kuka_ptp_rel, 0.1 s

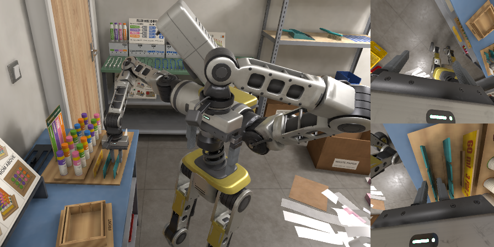R joints 72 97 -113 130 63 -58 -8, 225 -379 61, 0 0 -100, 75 -66 0, 23. L joints -15 131 51 106 -42 102 -134, 321 246 493, 0 0 -100, 0 -100 0, 110. Torso joints 476. Base. Camera 719 570 865, -60 -62 -50, -74 67 6

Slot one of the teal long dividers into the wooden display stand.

; hold
